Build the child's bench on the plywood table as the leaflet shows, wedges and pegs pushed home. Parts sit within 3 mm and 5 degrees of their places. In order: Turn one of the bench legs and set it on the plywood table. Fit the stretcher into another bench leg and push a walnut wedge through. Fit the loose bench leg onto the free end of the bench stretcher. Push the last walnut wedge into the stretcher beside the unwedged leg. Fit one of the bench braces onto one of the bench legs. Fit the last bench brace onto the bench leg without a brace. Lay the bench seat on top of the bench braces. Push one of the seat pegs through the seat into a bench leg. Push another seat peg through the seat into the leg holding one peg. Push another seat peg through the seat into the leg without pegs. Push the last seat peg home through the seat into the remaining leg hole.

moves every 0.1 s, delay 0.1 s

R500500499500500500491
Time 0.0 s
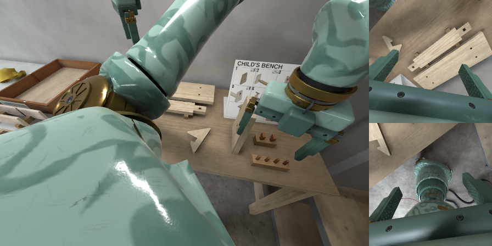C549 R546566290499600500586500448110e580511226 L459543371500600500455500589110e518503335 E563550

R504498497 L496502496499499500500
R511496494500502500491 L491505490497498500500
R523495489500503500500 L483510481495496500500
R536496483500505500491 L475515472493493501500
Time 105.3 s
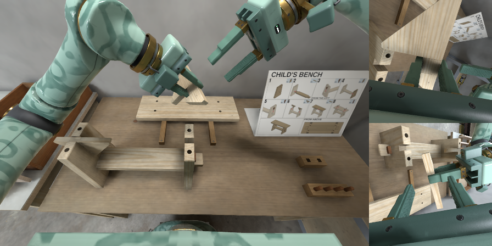C552 R519544320432571481432429482061e610531290 L508557320568571519568429518028e413562298 E500552

R497504493501499500494
R494507489501499499500
R492511486501499499483e501501499
R488514487
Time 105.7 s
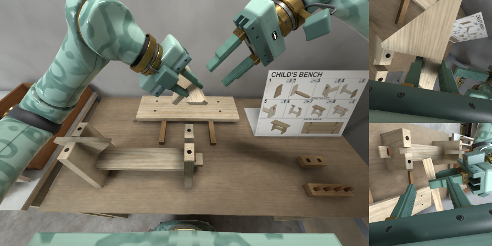C552 R516547316433571481431430480044e611532289 L508557320568571519568429518028e413562298 E500552

R485516489500499500500
R483518492 L500499500
R482519495
R482518496
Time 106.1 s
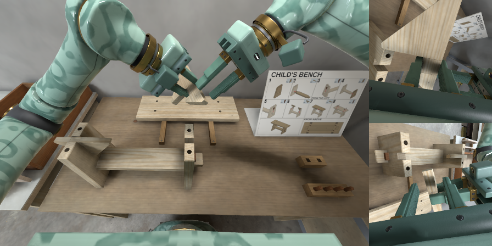C552 R509555312433571481432430480044e608536292 L508557320568571519568429518028e413561298 E500552

R484516497
R488512498
R492508498
R496504498
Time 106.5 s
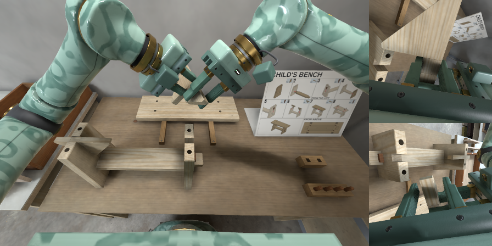C552 R504560311433571481432430480044e605539294 L508557320568571519568429518028e413561298 E500552

R499501499
hold
R500499500500500500460
R500499500500500500460
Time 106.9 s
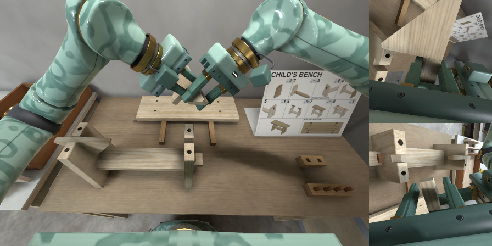C552 R503561311433571481432430480026e605539294 L508557320568571519568429518028e413561299 E500552

R500499499500500500474
hold
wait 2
L500500499500500500520
hold
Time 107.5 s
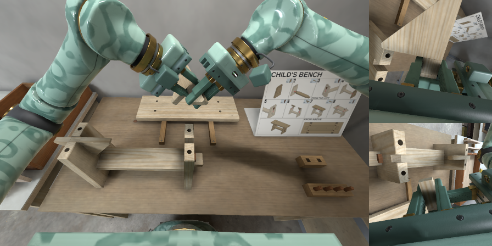C552 R503561311433571480432430480017e605539294 L508557320568571519568429518043e413562298 E500552

hold
L499499500
L496496499
L492491497
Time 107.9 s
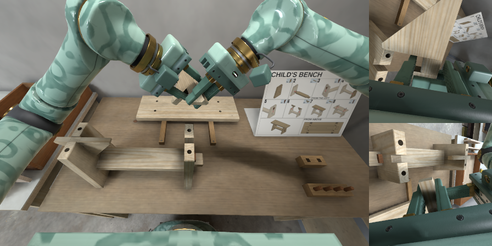C552 R503561311433571480432430480017e605539294 L507556320568571518568429518048e413561298 E500552

R500500499502499499500 L483486496
R501501498503498498500 L473483497
R501502496506495497500 L465490501
R502505495509491496500 L461505507
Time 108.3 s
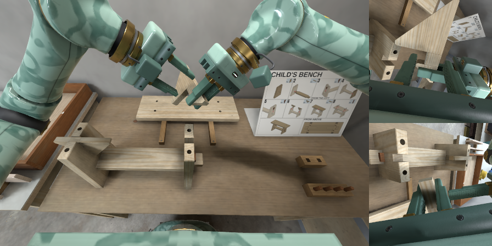C552 R504561311435574482431433473017e605538294 L496551319568571519568429518048e404558296 E500552

R503506494510489494500 L461520511
R504507494511489493500 L461529514
R504507494512488493500 L462533514
R503507494511487493500 L466533513e479517472
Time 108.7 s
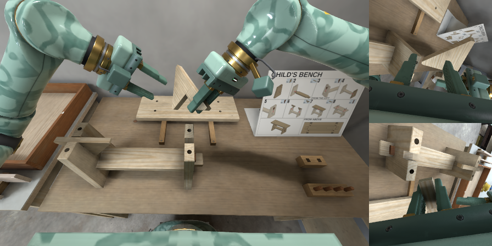C552 R506565308445582484432446451017e603534295 L479562325569570518568429518048e391565283 E500552

R504508494510487493500 L472529511
R504508494510486493500 L481522508
R504507494510486492500 L490512504
R504507494509486492500
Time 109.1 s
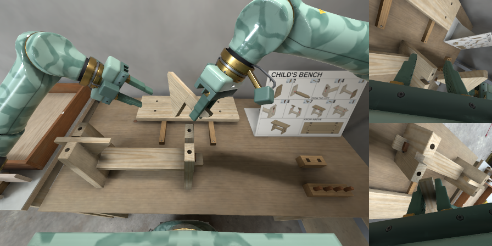C552 R507568306458590487439462430017e600529297 L470572328569570518568429518048e386569276 E500552

R504508494509486492500
R504507494508486492500 L500500499
R504507494507485492500
R504507494507485492500
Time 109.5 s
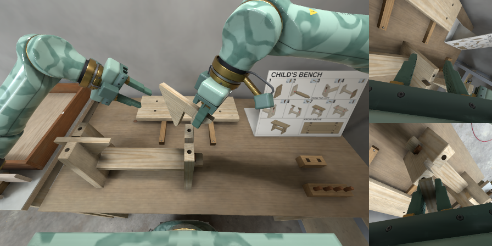C552 R509572303472595491453478414017e596524298 L470573328569570518568429518048e386569276 E500552

R504507494507485492500
R504507494506485492500
R503507495505485492500
R504507495505485492500
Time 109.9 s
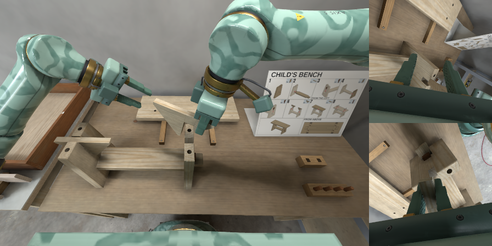C552 R511576301485599495473491404017e591520300 L470573328569570518568429518048e386569276 E500552

R504507495505485491500
R504506495504486491500
R503505496502488493500
R502504497501492496500
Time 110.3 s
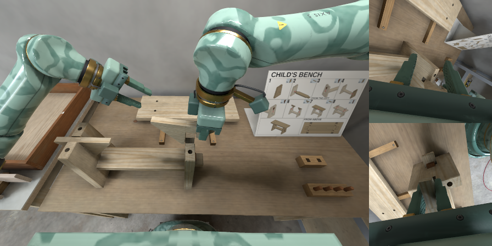C552 R512579299498600499493499400017e586516301 L470573328569570518568429518048e386569276 E500552

R502502499501495497500
R501500499
hold
hold
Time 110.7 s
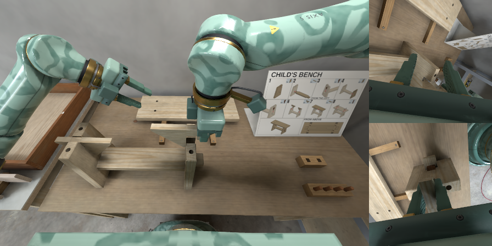C552 R512579299501600500498500400017e584515301 L470573328569570518568429518048e386569276 E500552

hold
R500504501502500501500
R500509503505499502500
R500513504507499501500
R500515504510500501500
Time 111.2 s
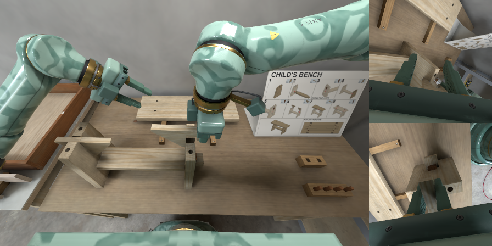C552 R512581300498600503498503400017e585516301 L470573329569570519568429518048e386569276 E500552

R502519505514500499500
R502522506516499497500
R501520505513499496500
R500517504
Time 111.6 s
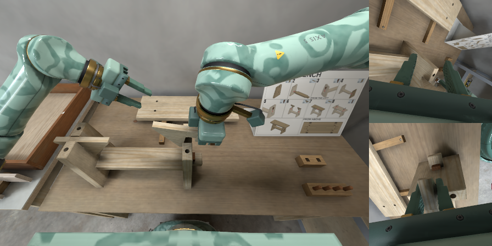C552 R512585300495599515498515401022e585517302 L470573329569570519568429518048e386570276 E500552

R499514503506500497500
R498512501
R498510500
R498510498504499496500
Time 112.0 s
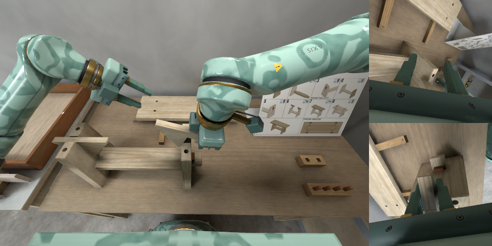C552 R512587300495599516497516401022e585518301 L470573329569570519568429518048e385570276 E500552

R497510497499499496500
R498511498493499497500
R498513499491498497500
R498515500492499497500
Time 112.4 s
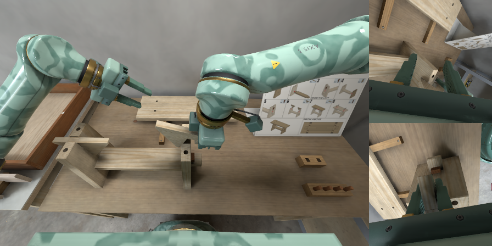C552 R512588300495600506497506400018e586521302 L470573329569570519568429518048e385570276 E500552

R498518500495499496500
R500513501498499498500
R501512501
R500511500
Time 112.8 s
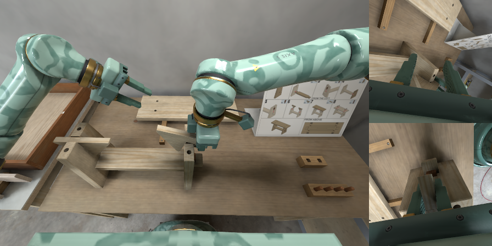C552 R512595299498600498499498400017e584525303 L470572328569570519568429518048e386569276 E500552

R500508500
R500505500 L500500500
R500502500
hold
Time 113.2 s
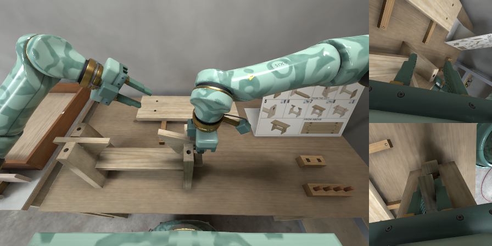C552 R512598299498600499499498400017e584527304 L470572329569570519568429518048e386569276 E500552

hold
R501499501
R501497501500501499500
R501495500500501494500
R500494499500500488500
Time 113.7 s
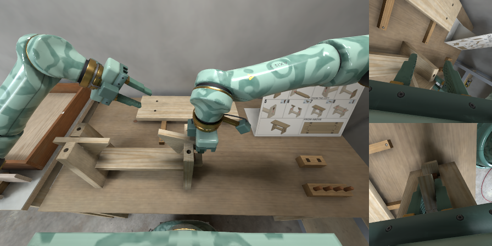C552 R512597300500600498499498400017e582525304 L470572329569570519568429518048e386569276 E500552

R499494499500500486500
R499494499500500485500
R500494499500500485500
R499495499500500486500
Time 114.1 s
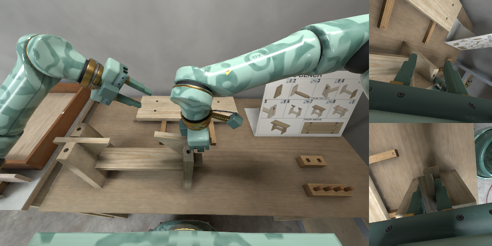C552 R512595300521598499499499400017e568518305 L470573329569570518568429518048e386569276 E500552

R499500499500500492500
R500505499
R501507499
R500505499
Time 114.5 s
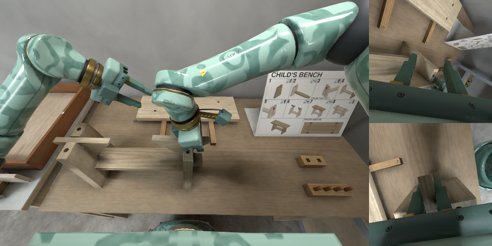C552 R512596300531595499498499400017e563518305 L470573329569570518568429518048e386569276 E500552

R499502499
hold
R500500499
hold
R500500499500500500516
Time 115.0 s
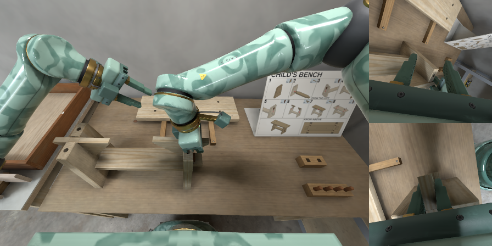C552 R512597300531595499498499400017e563518305 L470573329569570518568429518048e386569276 E500552

hold
hold
hold
hold
R500499500500500502500
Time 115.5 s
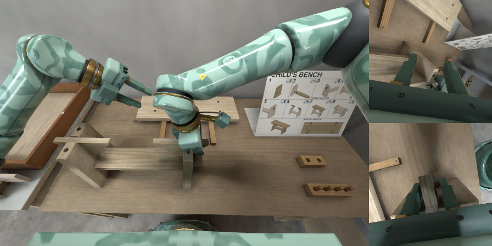C552 R512597299531595499498499400033e563518305 L470573329569570518568429518048e386569276 E500552

R500499500500499505500
R499499500500499510500
R498498500501500513500
R498498500501500515500
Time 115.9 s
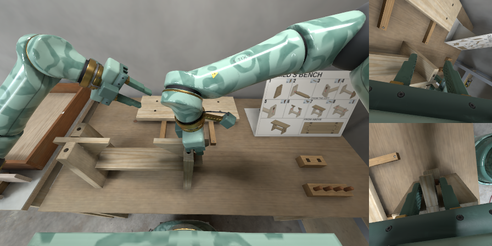C552 R512596300518598499499499400033e571520305 L470573329569570518568429518048e386569276 E500552

R497498500500499515500
R498498500500499511500
R499499500500500507500
hold
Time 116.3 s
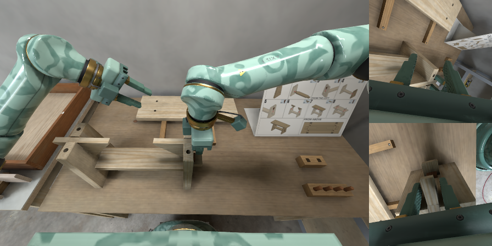C552 R511596300501600499500499400033e581524304 L470573329569570518568429518048e386569276 E500552

R499500499500500501500
hold
hold
R501499499500500500511
hold
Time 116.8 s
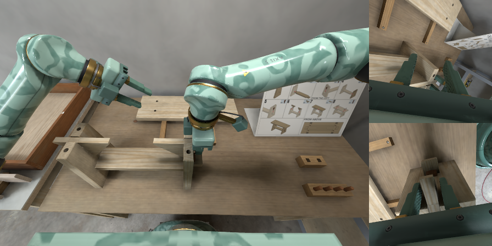C552 R511596300500600499500499400044e581524304 L470573329569570518568429518048e386569276 E500552

R500500500
hold
R500498500
R500490499
R501480499500500500514
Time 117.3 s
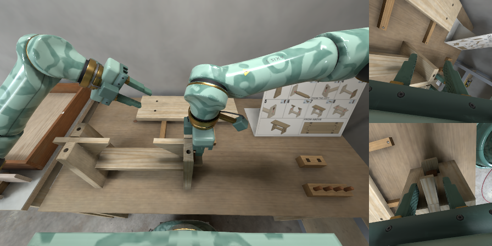C552 R511594300500600499500499400044e581523304 L470573329569570518568429518048e386569276 E500552

R505468501
R511459504500500500534
R522459509
R532464513500500500519
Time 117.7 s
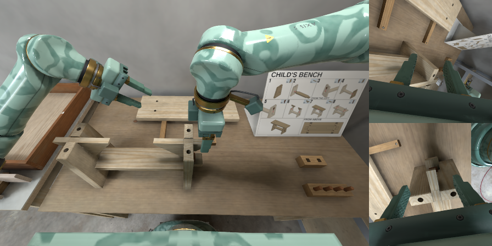C552 R516578302500600500500500400078e588514299 L470573329569570518568429518048e386570276 E500552

R539468516
R542470518500500499513
R542471519
R539473518
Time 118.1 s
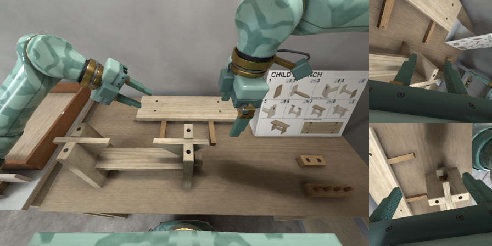C552 R533565310500600500500500400110e603508289 L470573329569570518568429518048e386570276 E500552

R531479513
R521486508
R510493504500500500500
R503498502
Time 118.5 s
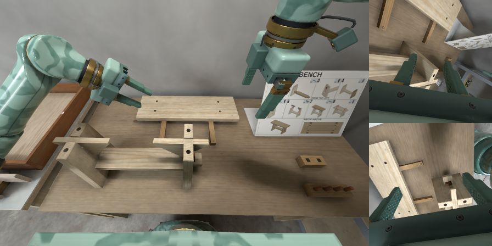C552 R543558315499600500500500400110e609506283 L470573329569570518568429518048e386569276 E500552

hold
hold
R500500499
R499500499
R496502500500500502500
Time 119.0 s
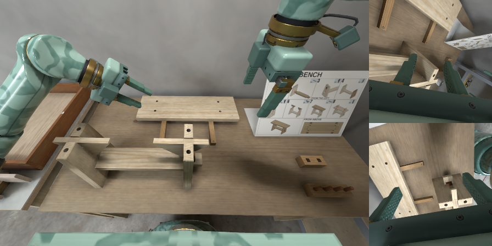C552 R543558315500600500500500400110e608506283 L470573329569570518568429518048e386569276 E500552

R491505500499499504500e500503502
R487508500499500507500e501503501
R482509499499501509500e501505502
R477511499498501512500e501509504
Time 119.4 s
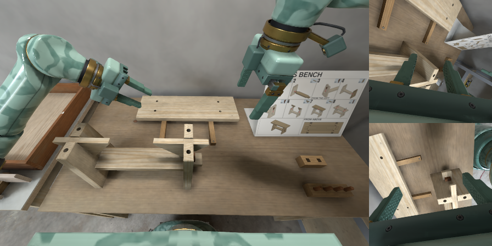C552 R537562315490599498500498400110e608507284 L470572329569570518568429518048e386569276 E500552

R472511498497501515500e501511505
R468511497496503517500e502513505
R464510496495505520500e502515505
R460508496494507522500e503517505
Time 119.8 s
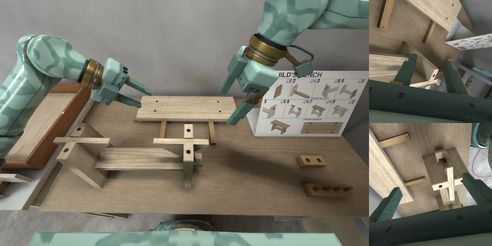C552 R523567314466594493497491400110e608513287 L470573329569570518568429518048e386569276 E500552

R458504496492509524500e502518505
R457499496491511526500e501518505
R457495498489514528500e502519504
R460491502486517528500e502522504
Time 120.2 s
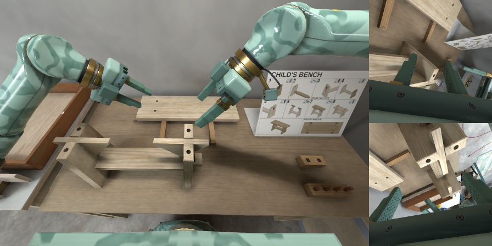C552 R505567312433573490486474404110e608520289 L470573329569570519568429518048e386569276 E500552

R464488507484519528500e501522504
R468485512483521528500e502523503
R474484517481523528500e503525502
R483485523480525527500e502524501
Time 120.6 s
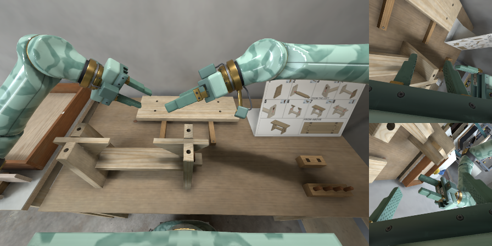C552 R491561317408539501475442422110e608530291 L470573329569570518568429518048e386569276 E500552

R492489528480526525500
R499494532479527524500
R506499533480527522500
R513504534480528520500
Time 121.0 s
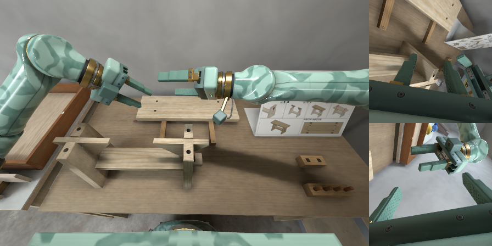C552 R489559331406511531476414455110e609539291 L470573329569570518568429518048e386569276 E500552

R518510533481527518500
R522515530483525515500
R525518525485524513500e501517497
R526520521486523511500e501514497
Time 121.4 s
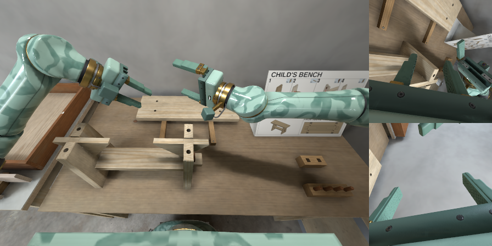C552 R498565344422503563486402488110e609547290 L470573329569570518568429518048e386569276 E500552

R525520517488521509500e500512498
R524520514490518507500e500512497
R522519510491515506500e500511497
R519515506493513504500e500509498
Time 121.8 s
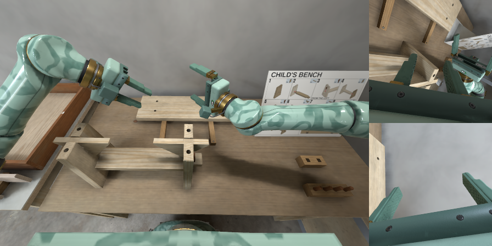C552 R509574350441507580496400506110e610552289 L470573329569570519568429518048e386570276 E500552

R514511504495510502500e500506499
R509508502497507502500e500505499
R505504501498504501500
hold
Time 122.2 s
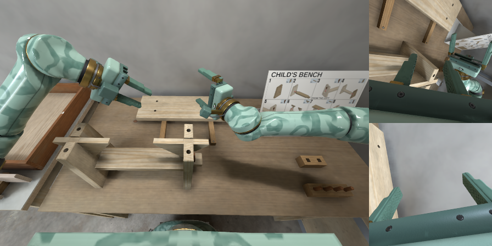C552 R513577351450511586500401512110e609554288 L470572329569570519568429518048e386569276 E500552

hold
R500501499
R500507499
R500516500
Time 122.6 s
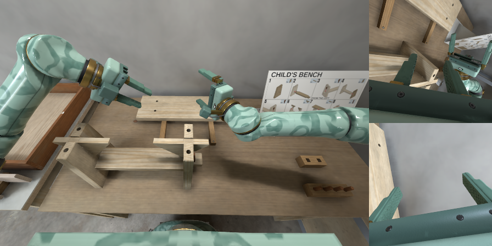C552 R513579351450511586500401512110e609555288 L470573329569570518568429518048e386569276 E500552

R500530500
R500542500e494523496
R500548500e491525496
R501551500e490527495
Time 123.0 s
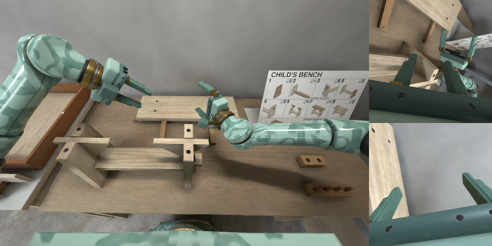C552 R513596351450511586500401512110e606565287 L470573329569570519568429518048e386569276 E500552

R500549500e489526495
R500546500e488523495
R500534500e490517496
R501522499e494511498
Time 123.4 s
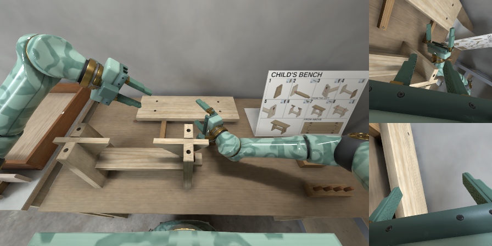C552 R513615351450510586500401512110e602575284 L470573329569570519568429518048e386569276 E500552

R501511499500500500500
hold
hold
hold
R500502502
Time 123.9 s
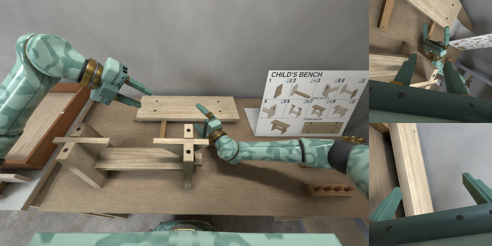C552 R513617351450510586500401512110e601576284 L470572328569570519568429518048e386569276 E500552

R500506504
R499509506499501499500
R498510509
R498509512
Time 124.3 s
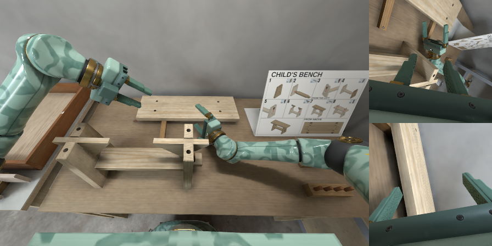C552 R513620353450511586500401513110e598577285 L470572328569570518568429518048e386569276 E500552

R497507513500501500500
R497505515
R496503516
R496502517
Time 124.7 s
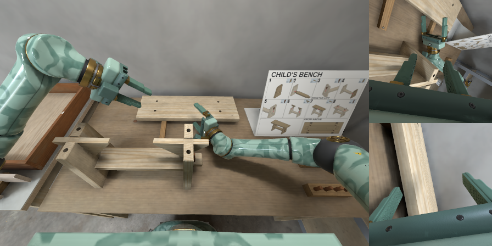C552 R511624360451511587500401512110e594579287 L470572328569570519568429518048e386569276 E500552

R496501517e487496509
R496501517
R496502515
R497501511
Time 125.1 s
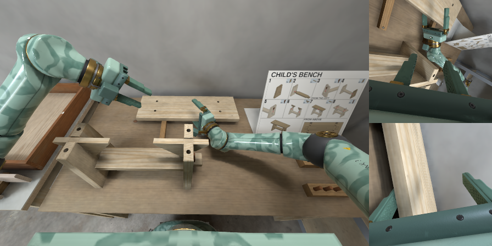C552 R509625367451511587500401512110e588578290 L470573329569570519568429518048e386569276 E500552

R499500507
R499500503
hold
hold
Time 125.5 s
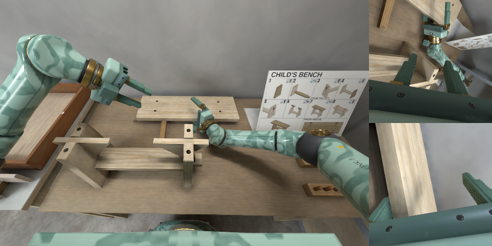C552 R508625370451511586500401513110e586578291 L470573329569570518568429518048e386569276 E500552

R501499500500500500478
hold
hold
hold
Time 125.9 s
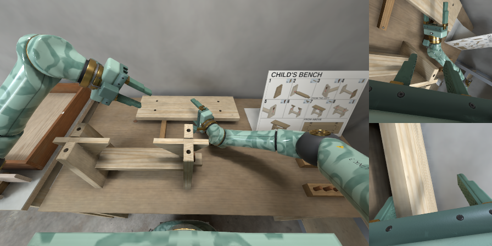C552 R509626370451511586500401513089e587578291 L470573329569570518568429518048e386569276 E500552

R499498499500500500475
R499499499498500500500
R499501500496500500478
R500501500496500500500
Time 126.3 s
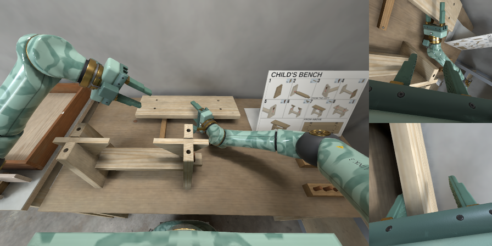C552 R509626370451513586500401515049e587578291 L470573329569570518568429518048e386569276 E500552

R500501499496500500479
R500501499496500500500
R500500499497500500500
hold
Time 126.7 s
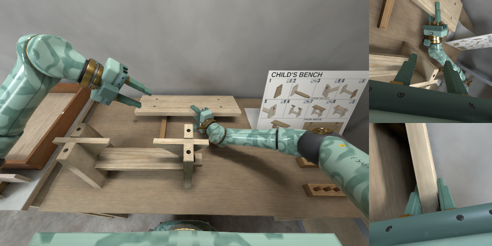C552 R509627370451519585500402521024e587577291 L470573328569570518568429518048e386569275 E500552

hold
hold
R500498499500500500490
R500498499500500500490
